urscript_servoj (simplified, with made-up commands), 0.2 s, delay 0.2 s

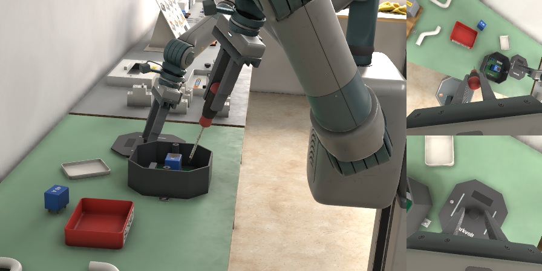R joints -51 122 42 124 -95 54 42, 556 -323 868, 29 11 -95, 35 -94 0, 57. L joints 153 37 -102 138 -54 67 127, 352 98 1124, 31 -15 -94, 49 -82 29, 28. Torso joints 590. Base. Camera 276 1380 1512, 7 -94 -34, -99 -9 5
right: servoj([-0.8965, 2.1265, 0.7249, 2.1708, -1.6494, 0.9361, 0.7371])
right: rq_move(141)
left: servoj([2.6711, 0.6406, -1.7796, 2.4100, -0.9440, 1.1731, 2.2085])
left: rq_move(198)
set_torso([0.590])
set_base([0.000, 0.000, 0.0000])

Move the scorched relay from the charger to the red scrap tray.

right: servoj([-0.8526, 2.1178, 0.7336, 2.1738, -1.6007, 0.9671, 0.7107])
right: rq_move(140)
left: servoj([2.6724, 0.6410, -1.7787, 2.4102, -0.9433, 1.1735, 2.2089])
left: rq_move(255)
set_base([0.000, 0.000, 0.0001])
